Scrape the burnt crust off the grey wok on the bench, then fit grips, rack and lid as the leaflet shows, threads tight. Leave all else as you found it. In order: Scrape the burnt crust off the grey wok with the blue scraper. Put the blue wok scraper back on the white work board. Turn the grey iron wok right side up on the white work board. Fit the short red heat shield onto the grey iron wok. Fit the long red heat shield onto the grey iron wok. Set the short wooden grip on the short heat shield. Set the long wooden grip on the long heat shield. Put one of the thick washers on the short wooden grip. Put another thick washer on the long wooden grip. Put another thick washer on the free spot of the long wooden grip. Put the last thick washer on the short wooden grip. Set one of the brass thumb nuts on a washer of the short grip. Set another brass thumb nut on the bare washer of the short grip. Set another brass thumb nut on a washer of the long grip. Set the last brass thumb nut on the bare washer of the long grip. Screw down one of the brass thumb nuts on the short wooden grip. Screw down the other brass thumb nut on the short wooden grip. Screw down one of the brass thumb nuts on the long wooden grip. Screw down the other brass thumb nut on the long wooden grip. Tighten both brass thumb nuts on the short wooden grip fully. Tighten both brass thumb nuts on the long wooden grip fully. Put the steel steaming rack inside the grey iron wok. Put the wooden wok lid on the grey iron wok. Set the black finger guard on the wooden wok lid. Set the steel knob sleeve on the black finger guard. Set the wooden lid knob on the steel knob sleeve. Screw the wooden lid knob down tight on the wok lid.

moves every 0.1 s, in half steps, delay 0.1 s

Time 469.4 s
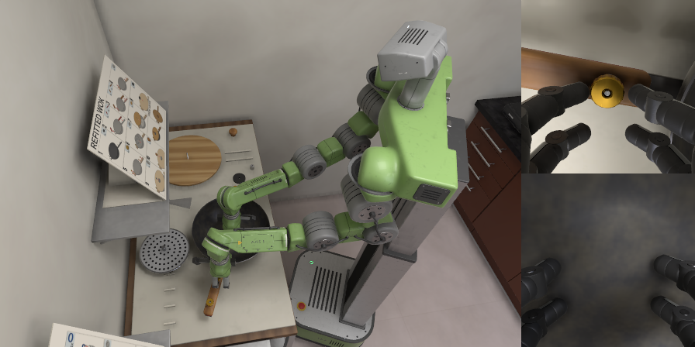C551 R474824434499600500496500400070t518457646i518543647m482543646r482457647e545746463 L468806382500600500496500600029t518522646i518478647m482479646r482522647e544740389

L496500507500454500500t500497499i500507498m500506498r500494498
L497500503500482500500t500494498i500514495m500511496r500489496
Lt500488495i500520492m500517493r500483493
Lt501490496i500514494m500510496r500489496
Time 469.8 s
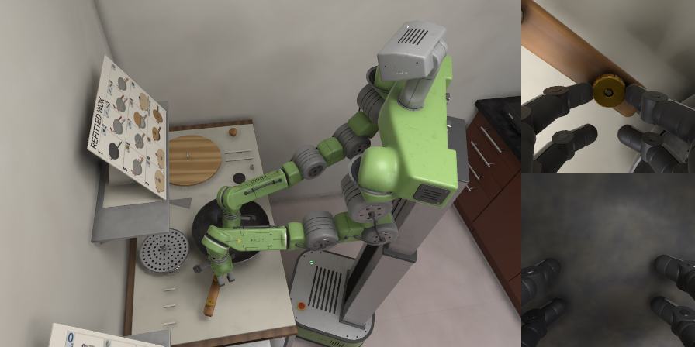C551 R474824434499600500496500400070t518457646i518543647m482543646r482457647e545746463 L467806384500600500459500591020t518519646i518483646m482489643r482511644e544740389

L497500500500506500500t501494498i500508498m500499501r500501501
L497500497500528500500m500498502r500502502
Rr500506500 L498500493500556500500t500492498i500511497m500501501r500499501
L497502489500588500500t500491497i500514495m500504499r500496499
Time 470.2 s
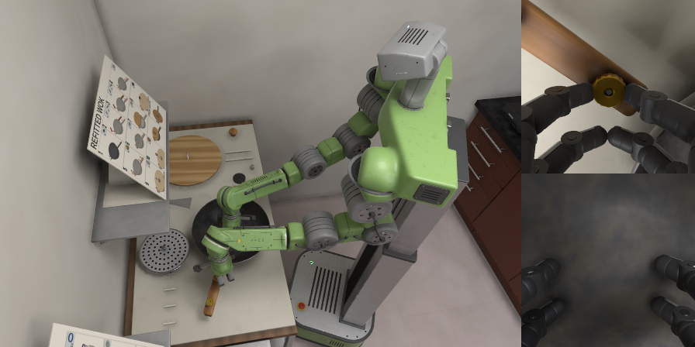C551 R474824434499600500496500400070t518457646i518543647m482543646r482457647e545746463 L468806384500600500466500594020t519518646i518482646m482492643r482508643e544740389

Ri500498500 L497502486500608500500t500490496i500517493m500506497r500494497
L492502485500618500500t500489496i500519493m500507497r500493497
L490502485500620500500t500488495i500521491m500508496r500492496
Rr500507501 L487502488500622500500
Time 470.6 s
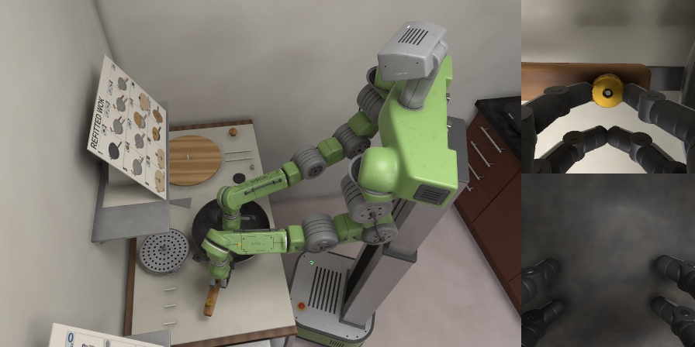C551 R474824434499600500496500400070t518457646i518543646m482543646r482457646e545747463 L467806381500600500533500594019t519517646i518482647m482494643r482506643e544743388

Rt500501500 L484502491500622500500
L483500495499622499500i500520492
Ri500497502m500500501r500507502 L482500499500620500500
L482502502500620500500
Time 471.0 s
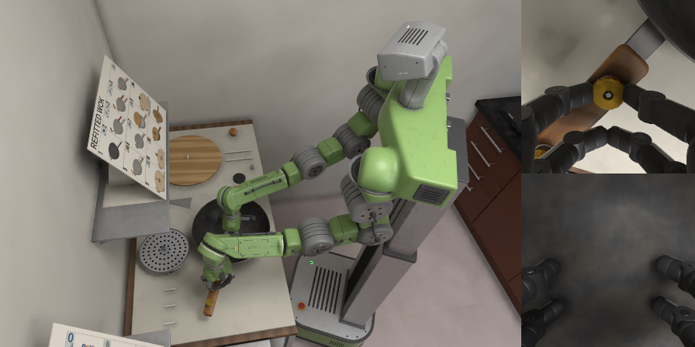C551 R474824434499600500496500400070t518457646i518543646m482543646r482457646e545747463 L464806378500600500593500537018t519517646i518483646m482494642r482506643e541746387

L482502505500620500500
Rm500501500 L483502509499622499500
R509528505i500498501m500501500 L483502512501622499500
L485502516501620499500
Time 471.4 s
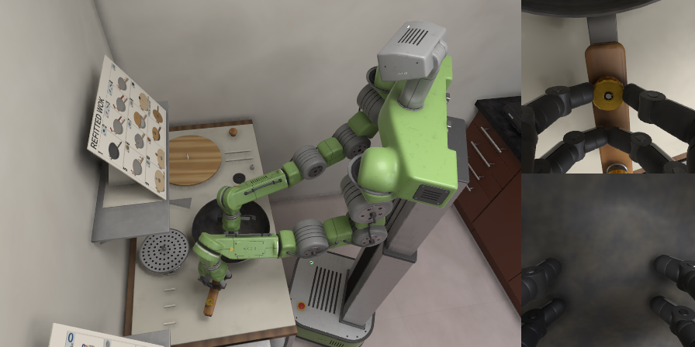C551 R474824434499600500496500400069t518457646i518543647m482543647r482457647e545747463 L460806378500600500585500447018t519517646i518483646m482494642r482506643e536749387

R509526505 L489502517500620500500
L494502521500620500500i501518493
L496502521500620500500
L501502520500620500500
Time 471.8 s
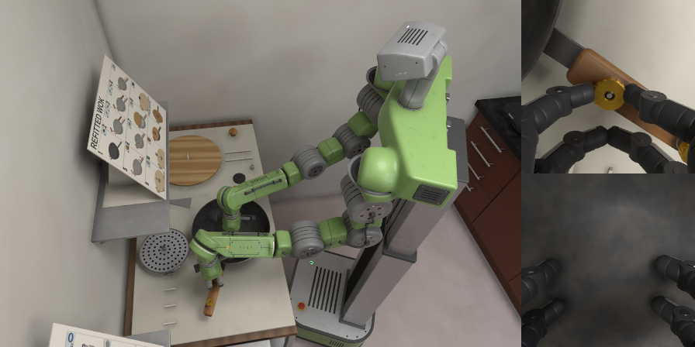C551 R474824434499600500496500400070t518457646i518543647m482543647r482457647e545747463 L458807382500600500516500401018t519518646i518484646m482494642r482506643e534752388

L506500520500620500500
L509502520500618500500
Rr500506501 L512502517500618500500
L513502512500620500500i501517494
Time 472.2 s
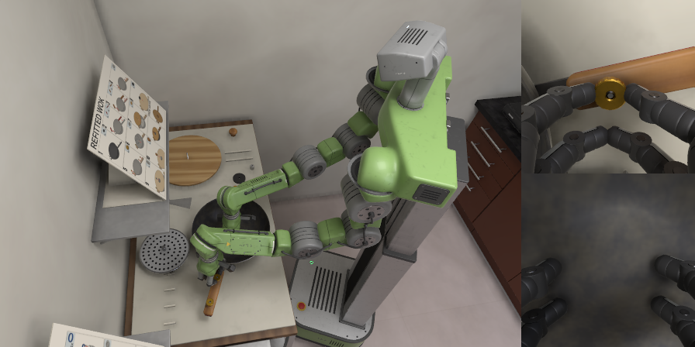C551 R474824434499600500496500400070t518457646i518543647m482543647r482457647e545747463 L459807385500600500446500416018t519518646i518484646m482494642r482506643e535754389

L514502511500616500500t500490496i501513495m500505497r500495497
L514502508500600500500t500497499i500505498m500502499r500498499
Ri500497501 L511502505500578500500t500501500i500500499m500499500r500501500
L506502503500546497500t500501500i500499500m500499500r500501500
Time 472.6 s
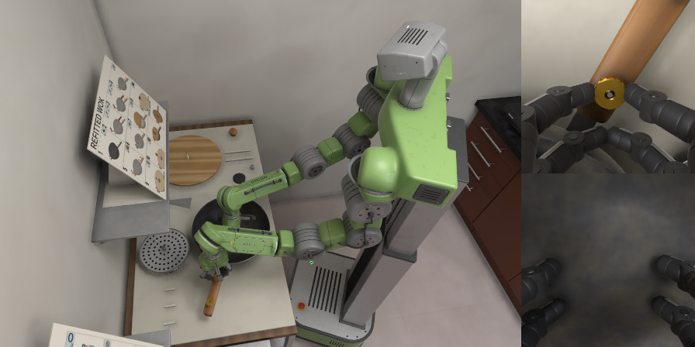C551 R474824434499600500496500400070t518457646i518543647m482543647r482457647e545747463 L462807387500600500401500486019t519519646i518483646m482493642r482506643e538758390

L501500501499512499500t500502500i500498500m500498500r500502500
L494500500500474500500t500502500i500498500m500498500r500502500
L490500499500444500500t500503500i500497500m500497500r500503500
Rr500505500 L486500495500414500500m500492502r500508502
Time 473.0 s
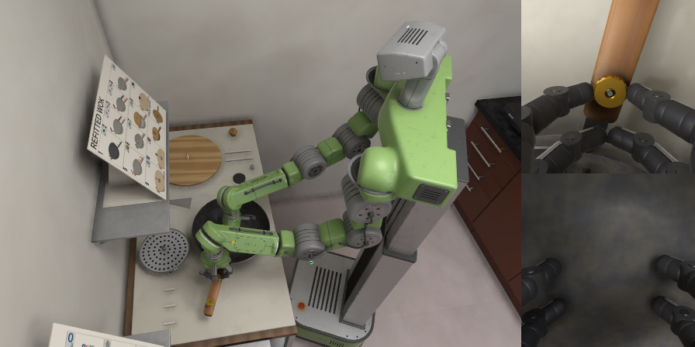C551 R474824434499600500496500400070t518457646i518543647m482543647r482457647e545747463 L463807387500600500400500493024t519521646i518481646m482492642r482508643e538758390

L484500493500392500500t499500500i500498500m500490503r500510503
L486500492500382500500i500498500m500491503r500510503
Ri500496501r500505501 L487500488500382500500m500493502r500507502
L490500485500382500500
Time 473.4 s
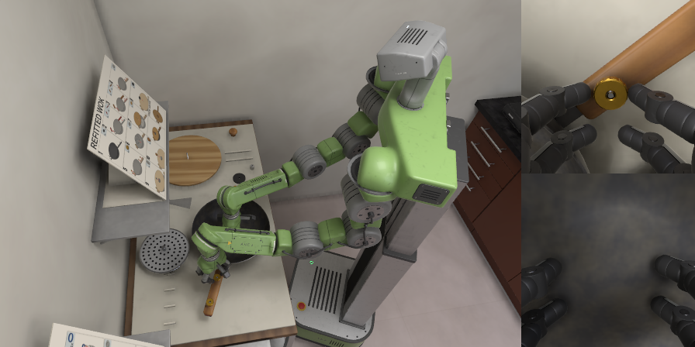C551 R474824434499600499496499400070t518457646i518543647m482543647r482457646e545747463 L460807386500600500428500430028t518522646i518479646m482482645r482518645e536754389

L494500483499380501500t500501501
L498500484499380501500r500501500
L502500483500382500500
L505500483500382500500
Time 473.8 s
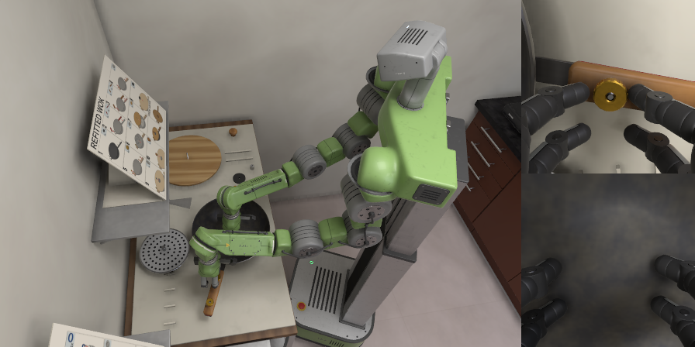C551 R474824434499600499496499400070t518457646i518543647m482543647r482457646e545747463 L459807382500600500514500401029t518523647i518478646m482478646r482522646e535750388

L508500486500380500500r500501500
L511500488500380500500
Rr500505502 L514500491500380500500
L515500492500382500500
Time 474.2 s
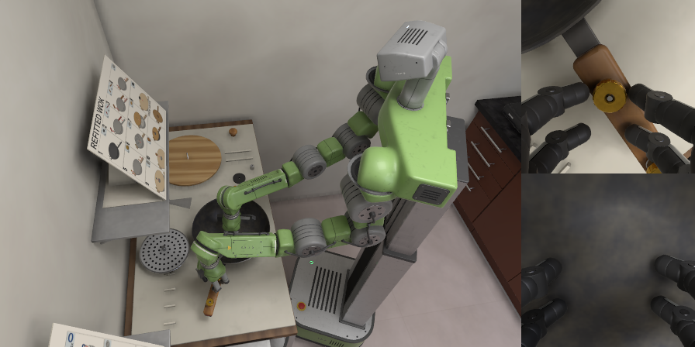C551 R474824434499600499496499400070t518457646i518543647m482543647r482457646e545747463 L460807379500600500577500437029t518523647i518478646m482478646r482522646e536747387

L517500497500382500500
L518500501500382500500
L517500505499382499500
L516500509500380500500
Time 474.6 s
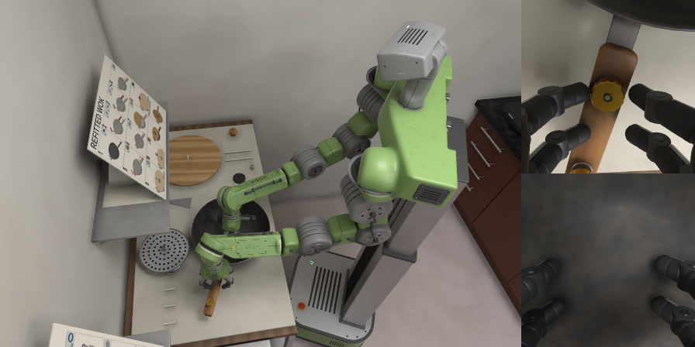C551 R474824434499600500496500400070t518457646i518543647m482543647r482457647e545747463 L464807378500600500599500515029t518523647i518478646m482478646r482523646e540744387

L513500512500380500500
L512502514500380500500
Rr500504501 L509502517500382500500
L505500518500382500500
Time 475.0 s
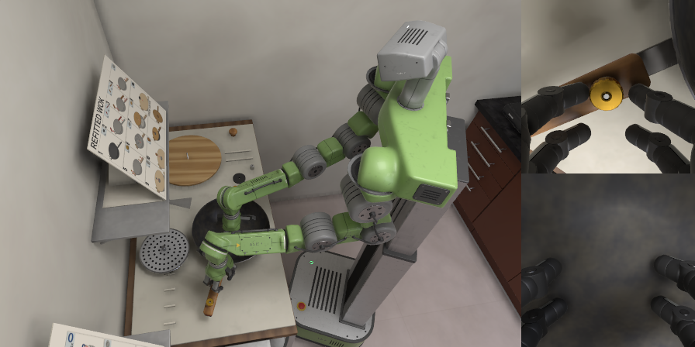C551 R474824434499600500496500400070t518457646i518543647m482543647r482457647e545747463 L467807380500600500555500584029t518523647i518478646m482478646r482523646e543740388

L501498520500384500500t500496499i500502500m500502500r500498500
L498500517500400500500t500494499i500507500m500507500r500492500
L496502513500422500500i500510501m500509501r500490501
L497500509500454500500t500496500i500499500m500504500r500496500
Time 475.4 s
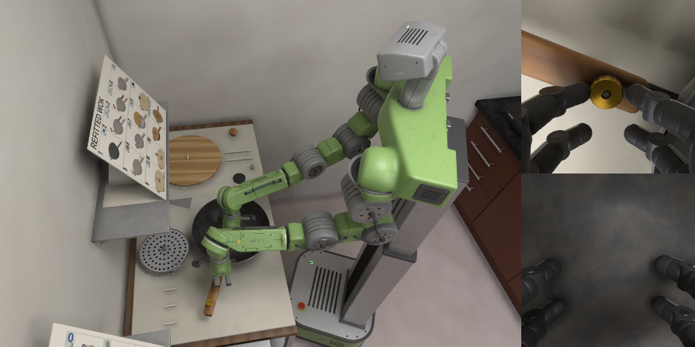C551 R474824434499600500496500400070t518457646i518543647m482543647r482457647e545747463 L467807384500600500473500596022t518518646i518480647m482482646r482518646e544740389

Lt500501500m500504500r500495500e497550500
Lt500496498i500510496m500506497r500494497
Lt500491496i500519494m500513494r500487494
L499500499500504500500t500486495i500524491m500517491r500483491
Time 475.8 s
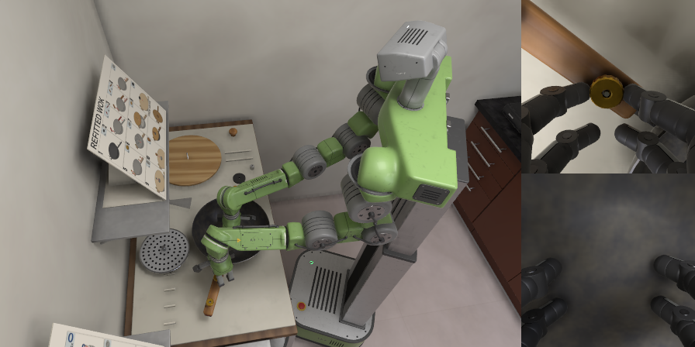C551 R474824434499600500496500400070t518457646i518543647m482543647r482457647e545747463 L467807384500600500460500591022t518518646i518480646m482488646r482512646e544740389

L501500496500528500500t500482493i500529487m500519490r500481490
L503500491500558500500t500483493i500527488m500515492r500484492
L501500487500588500500t500489495i500518493m500507497r500493497
L498500484500604500500
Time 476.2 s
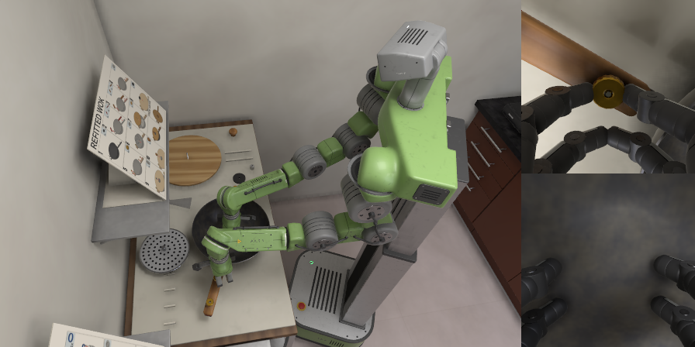C551 R474824434499600500496500400070t518457646i518543647m482543647r482457647e545747463 L467807383500600500478500598018t518516646i518483646m482495642r482505642e544741389

L497500486500600500500t500489496
L495500490500580500500t500486495i500522491m500511495r500489495
L497500494500548500500t500483493i500525489m500514493r500485493
L499500499500520500500t500489496i500518493m500507497r500493497
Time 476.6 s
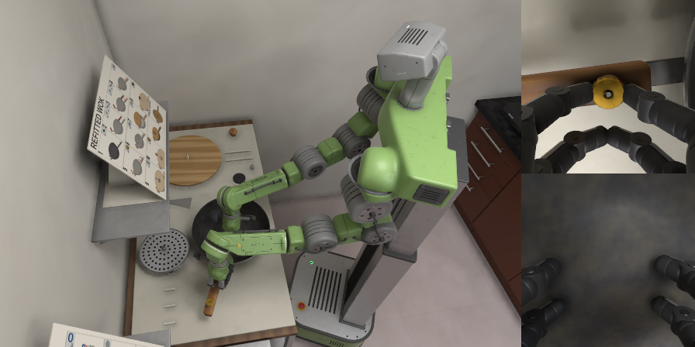C551 R474824434499600500496500400070t518457646i518543647m482543647r482457647e545747463 L467807380500600500547500589018t518516646i518483646m482494643r482506643e543743388

Ri500496500 Le494548500
Rr500504500 L500500503499502499500
Lt500486494i500522491m500511495r500489494
Ri500496501 L499500501500502500500t500483492i500526488m500515492r500485492
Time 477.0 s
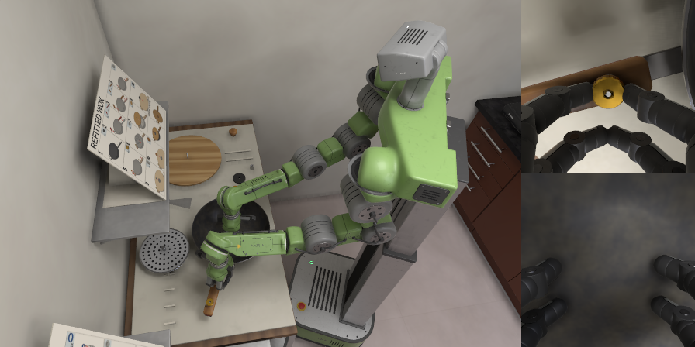C551 R474824434499600500496500400070t518457646i518543646m482543647r482457646e545747463 L467807380500600500551500586018t518517646i518482646m482494643r482506643e543743388

Lt500481491i500529486m500518490r500482490
Rr500505501 Lt500479490i500533483m500521488r500479488
Rt500499500 Lt500485493i500525489m500513493r500487493
R509526505 Lt500490496i500518493m500507497r500493497
Rr500505502
Rt500499501 L499500501500506500500t500489496
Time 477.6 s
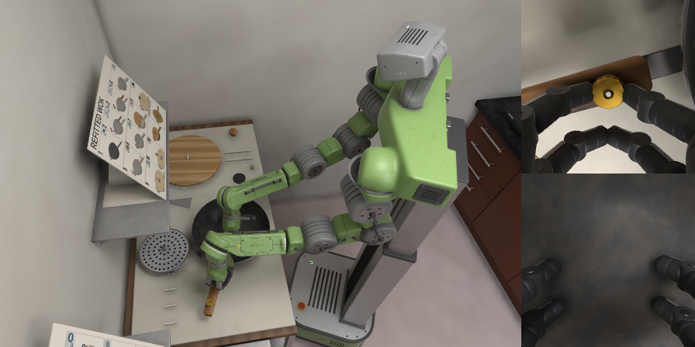C551 R474824434499600499496499400070t518457646i518543646m482543647r482457646e545747463 L467807380500600500551500586018t518517646i518483646m482494643r482506643e543743388

L499500501500516500500
L497500500500526500500t500487495i500520492m500509495r500491495
L496500499500534500500t500485493i500524489m500513493r500487493
Rt500501499 L496500499500538500500t500482492i501528487m500516491r500484491
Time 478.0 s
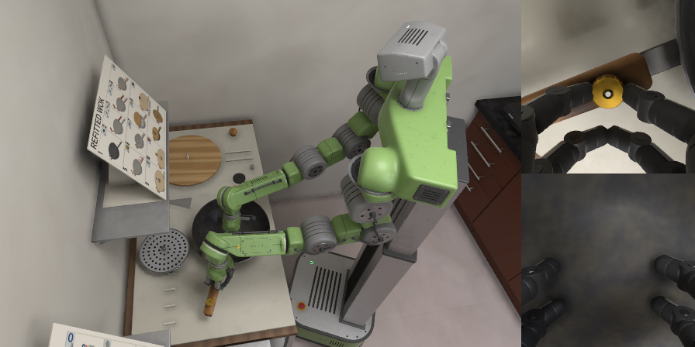C551 R474824434499600500496500400070t518456647i518543646m482543647r482457647e545747463 L467807379500600500564500577018t519516646i518483646m482494643r482506643e543744388

L496500499500540500500t500480491i501531485m500519489r500481489
L496500499500540500500t500478489i501534481m500522486r500478486
L496500499500540500500t500476487i501537478m500525484r500475483
L494500500500540500500r500475484
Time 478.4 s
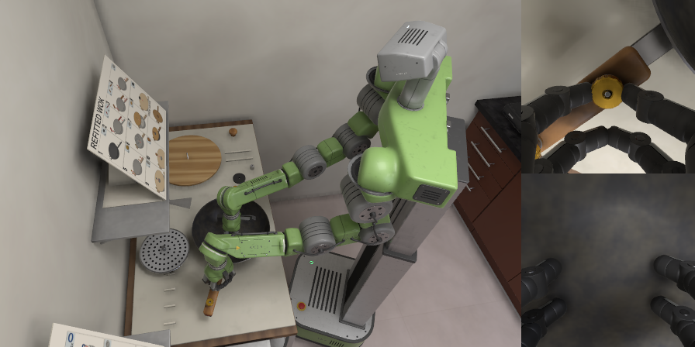C551 R474824434499600500496500400069t518457646i518543646m482543647r482457647e545747463 L466807378500600500583500556017t519515645i518483646m482495642r482505642e542745387

Ri500497501 L494500500500540500500i501537479
L493500502500540500500t499477488i501537479
L493500502500540500500
Ri500497502 L493498502500540500500
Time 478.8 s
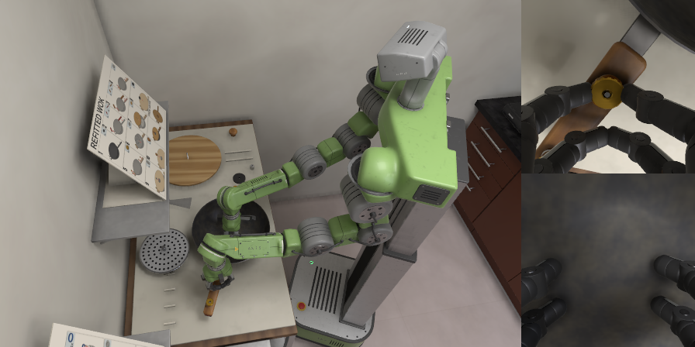C551 R474824434499600500496500400069t518457646i518543646m482543647r482457647e545747463 L464807378500600500595500531017t518515645i518483646m482495642r482505642e541746387

L493500502499538499500
R509528505 L496500502499528499500
Rr500505501 L497500503500520500500
Ri500497501 L497500503501514499500
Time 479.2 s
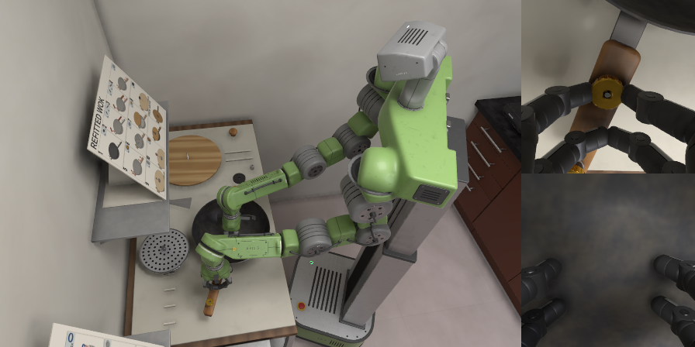C551 R474824434499600499496499400069t518457646i518543647m482543647r482457647e545747463 L464807377500600500599500511017t518515645i518483646m482495642r482505642e540747387

R509526505 L497500503501514499500i501538478
L497500503500514500500
L497498503500514500500
L496498504500522500500
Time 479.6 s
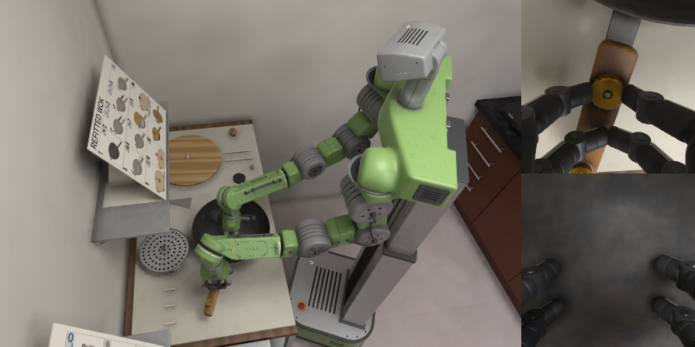C551 R474824434499600500496500400069t518457646i518543647m482543647r482457647e545747463 L463807377500600500600500503017t518515645i518483646m482495642r482505642e539747387

Ri500498501 L496500504500534500500
L493500504500540500500
L493500504500540500500
L495498506500540500500
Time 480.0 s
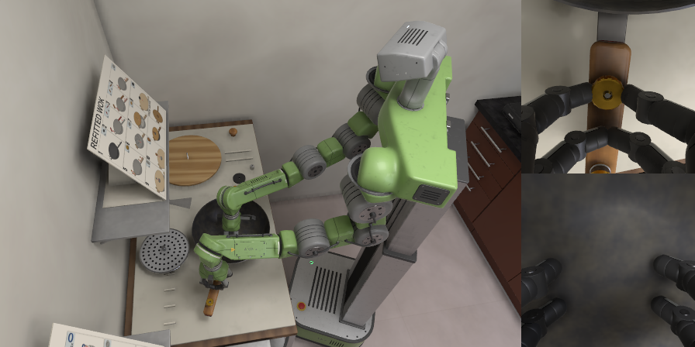C551 R474824434499600500496499400069t518457646i518543647m482543647r482457647e545747463 L462807378500600500597500477017t518515645i518483646m482495642r482505642e538748387

L495500506500540500500
L495500506500540500500
Ri500498500 L495498506501540499500
L495500506501540499500
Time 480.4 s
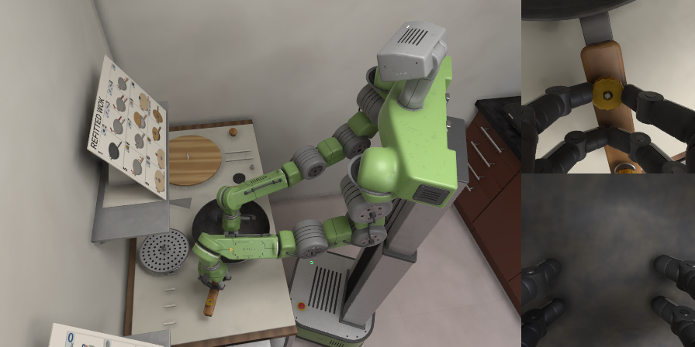C551 R474824434499600500496500400069t518457646i518543647m482543647r482457647e545747463 L461807378500600500589500454017t518515645i518483646m482495642r482505642e537748387

L496500507500538500500
Rr500505501 L496498507500538500500
L496500507500540500500
L496500507500540500500
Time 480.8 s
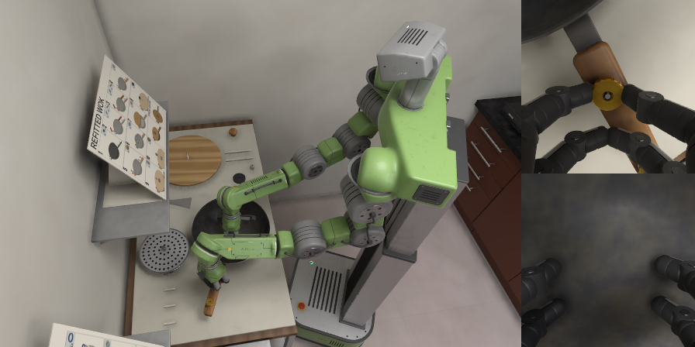C551 R474824434499600500496500400070t518457646i518543646m482543647r482457647e545747463 L460807379500600500571500429017t518516645i518483646m482495642r482505642e536749387

L497498509499540499500
Rm500499500 L499500507499534499500
L499500507500526500500
L499498504500516500500i501537479
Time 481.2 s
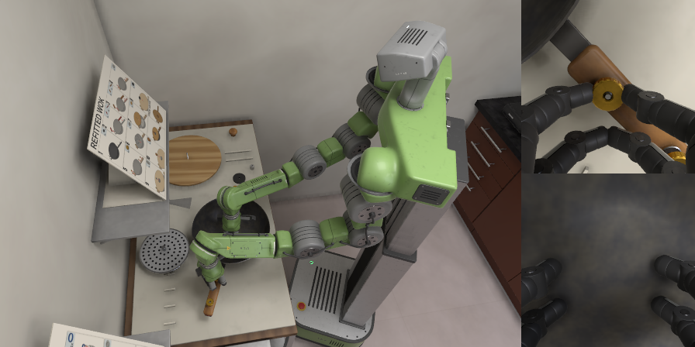C551 R474824434499600500497500400070t518457646i518543646m482543647r482457646e545747463 L459807380500600500554500416017t518516645i518483646m482495642r482505642e535750387

hold
Ri500498501 L500500503
hold
Lt500482492i501529486m500519489r500481489
L503498506t500494498i500511497m500507497r500493497
Lt500501500i500499500m500499500r500501500
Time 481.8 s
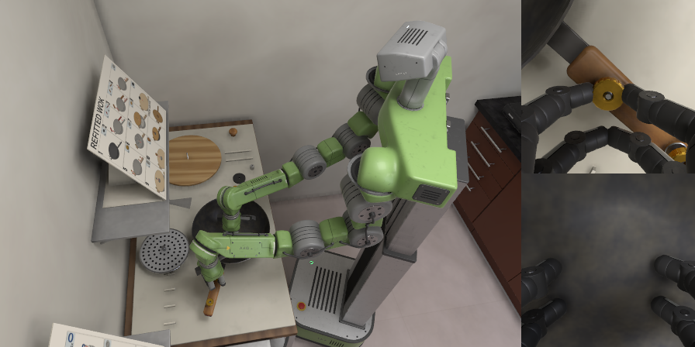C551 R474824434499600500497500400070t518457646i518543646m482543647r482457646e545747463 L459807380500600500550500414018t519517646i518483646m482495642r482505643e535750387

L504500504500500500500
Ri500498502 L503500503500494500500t500501500i500498500m500499500r500501500
L504500498500472500500i500498500m500498500r500502500
L506500497500448500500t500503500i500496500m500497500r500503500
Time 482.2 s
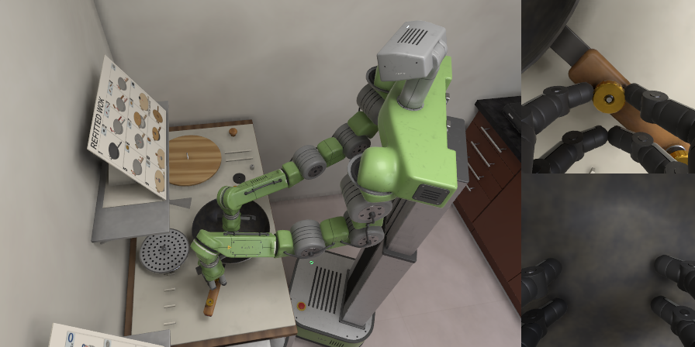C551 R474824434499600500496500400070t518457646i518543647m482543647r482457646e545747463 L460807380500600500556500417023t519519646i518481647m482492643r482508643e536750388

L510500493500420500500t500503499i500497500
Ri500497501 L511500491500400500500m500497500r500503500
L515500492501390499500t500501500m500491502r500508502
L515500495501390499500t500500501m500490503r500510503
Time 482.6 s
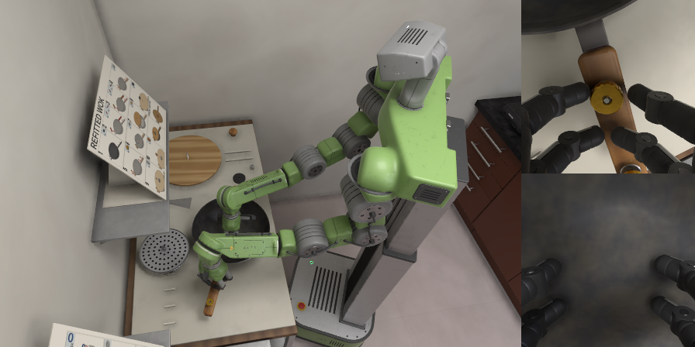C551 R474824434499600499497499400070t518457646i518543647m482543647r482457646e545747463 L462806379500600500595500468028t519522645i518478647m482488643r482512643e538747387

Rr500504501 L516500498500404500500m500491503r500509503
L510500501500426500500t500499501i500503500m500499502r500501502
L506500503500458500500t500496500i500502500m500503501r500497501
Lt500495500i500501500r500496500
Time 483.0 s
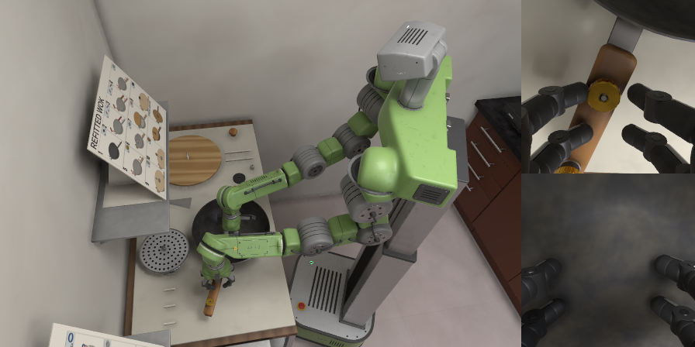C551 R474824434499600499497499400070t518457646i518543647m482543647r482457646e545747463 L464806378500600501598500521027t519521647i518478647m482482647r482518647e541745387

L500502500t500495500m500505500r500495500
Lt500495500m500505500r500495500
Lt500495500m500505500r500495500
L500500500499502499500t499500500m500505500r500495500
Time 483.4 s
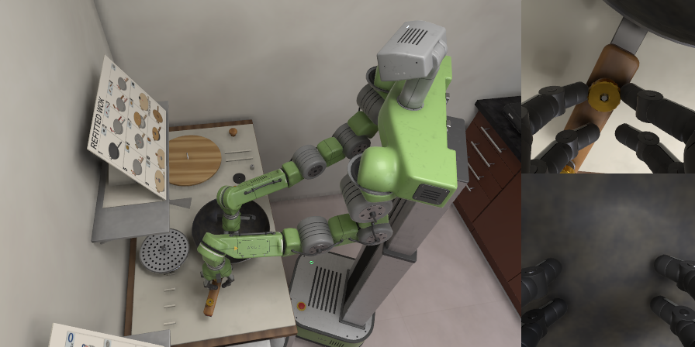C551 R474824434499600499497499400070t518457646i518543647m482543647r482457646e545747463 L465807378500600501598500522022t519515647i518478647m482487647r482512647e541745387

Lt500501500m500505500r500495500
L499500501500502500500m500505500r500495500
Lm500505500r500495500
Ri500497500 Lt500495498i500508498m500506497r500494497
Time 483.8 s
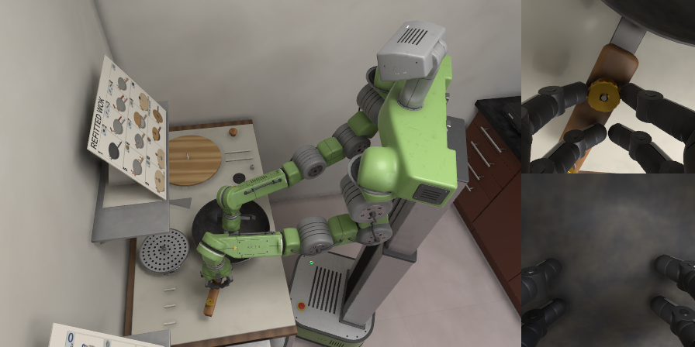C551 R474824434499600499497499400070t518457646i518543647m482543647r482457646e545747463 L464806378500600500598500521023t518516647i518477647m482492647r482508647e541745387

Lt500488495i500518494m500514492r500486492
L500500500500502500500t500487495i500520493m500516491r500484491
hold
Rm500501500 L500500500t500485494i500522491m500519490r500481490
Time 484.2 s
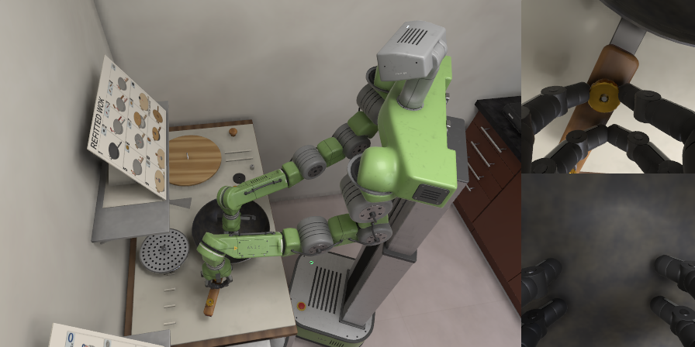C551 R474824434499600500497500400070t518457646i518543646m482543647r482457646e545747463 L464807379500600500598500520018t519513646i518480647m482495645r482505645e541745387

Rr500503501 Lt500483492i500526488m500522487r500478487
Lt500481490i500530486m500525484r500475484
Lt500479489i500533484m500528482r500472482
Lt500476487i500536481m500531479r500469479
Ri500496501 L499498499500502500500i500537480m500532478r500468478
L499498499500506500500t499476487
L499500499500512500500
L497498497500522500500
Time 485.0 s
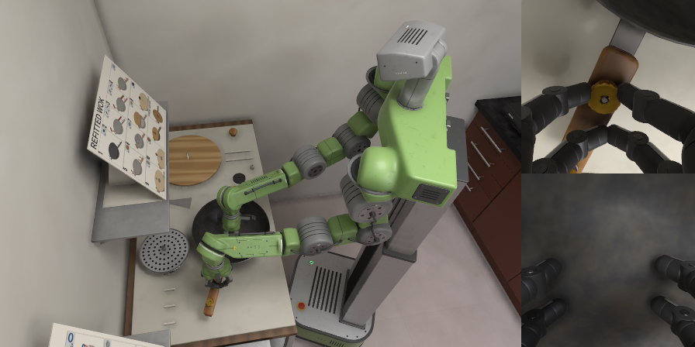C551 R474824434499600500497500400070t518457646i518543646m482543646r482457646e545747463 L464807379500600501599500517016t519513646i518481646m482495645r482505645e540745387

L494498497500532500500
Ri500496502r500503502 L494500497500536500500
L494498497500536500500
Rr500502502 L493498496500538500500
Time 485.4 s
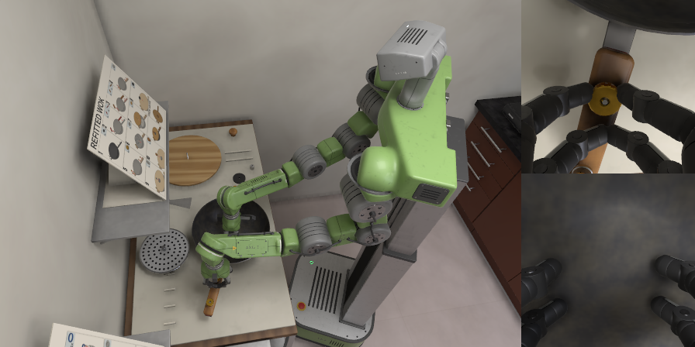C551 R474824434499600500497500400070t518457646i518544646m482543647r482457646e545747463 L463807379500600501600500499015t519513646i518482646m482495645r482505645e540746387

L493498496499538501500
Ri500496501 L493498496499538501500
L494498497499536499500
Rr500502501 L494498497499528499500
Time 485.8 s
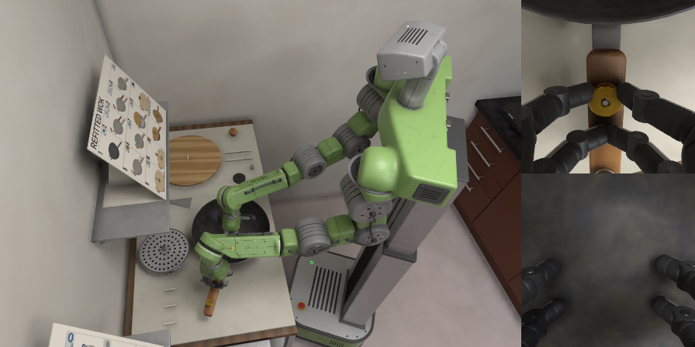C551 R474824434499600499496499400070t518457646i518543647m482543647r482457647e545747463 L462807379500600501596500471015t519512646i518482646m482495645r482505645e538747387

L500500500500498500500
L501500499
Ri500496500r500502501
Ri500496500r500502501 L499500499500500500500
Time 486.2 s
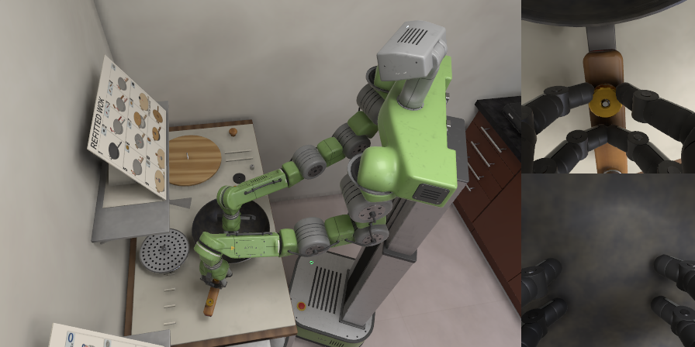C551 R474824434499600499497499400070t518457646i518543647m482543647r482457647e545747463 L462807379500600501595500469014t519512645i518482646m482495645r482505645e538746387

hold
Lt499476487i501534481
L496500496499508501500
L493498493499518501500
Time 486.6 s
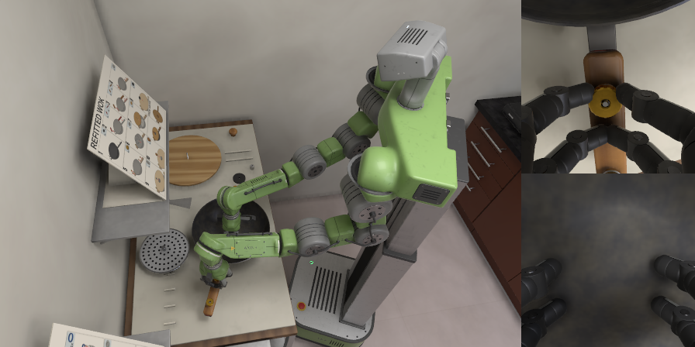C551 R474824434499600500496500400070t518457646i518543646m482543647r482457646e545747463 L462807379500600501595500469014t519512646i518482646m482495645r482505645e538746387

L493498493497526500500
L491500495499534499500i501534481
R510526504 L490500496500538500500i501534481
Ri500495501 L490498496499540501500i501534482
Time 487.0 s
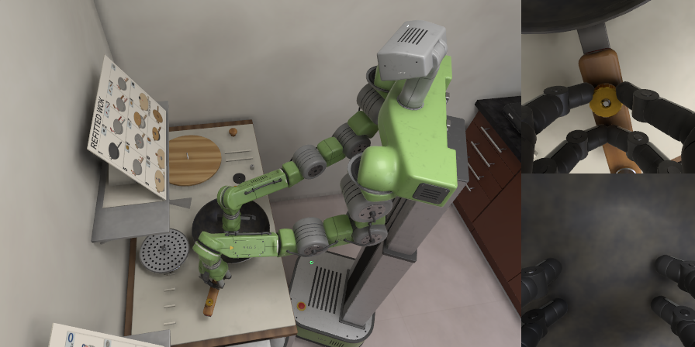C551 R474824434499600500496500400070t518457646i518544646m482543647r482458646e545747463 L461807380501600501586500448013t520512645i518483645m482495645r482505645e537747387

L490498496499540501500i502533482
R507528504i500494501r500500502 L490496493499538501500
L488496492500538500500
R509528503r500499502 L490496493500538500500t499483490i500530483
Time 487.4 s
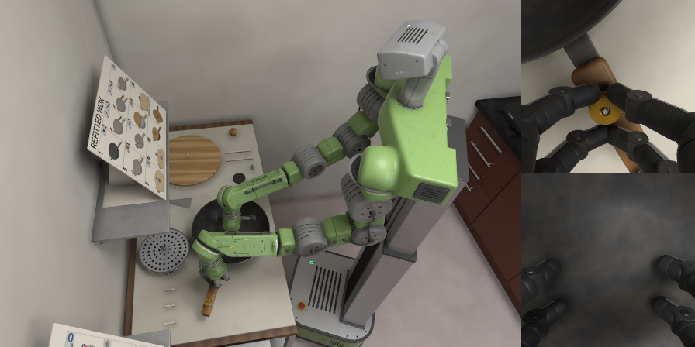C551 R475824435499600499496499400071t518457646i518544647m482543647r482459646e545747463 L461807381500600500571500430003t520506643i518487644m482495645r482505645e537748388

Ri500493501r500498502 L489496495499534501500t499483490i500531483m500534477r500466477
L489498495499528501500t499489494i500525486
Rr500498501 L490498493499518501500i500526485
Rr500498501 Li500527484m500535477r500465477
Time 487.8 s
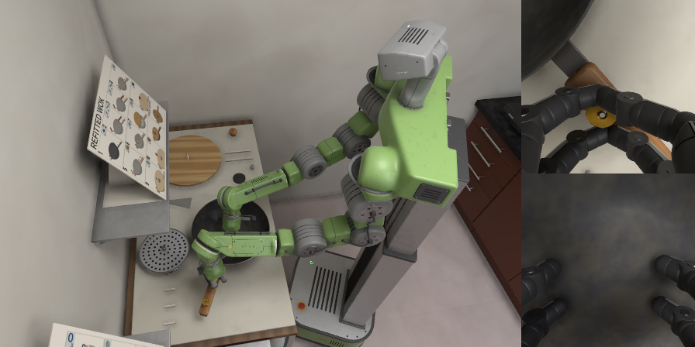C551 R475824434498600499496499400070t518457646i518543647m482543647r482458647e545747463 L460807381500600500553500415000t519497639i518491643m482495645r482505645e536749388

Ri500494500r500498501 Lm500535476r500465476
Lt500491495i500528483
Rr500497501 Lt500490495m500536476
L493494493r500464475
L493486493i500529482m500536475
L493472493t499490494
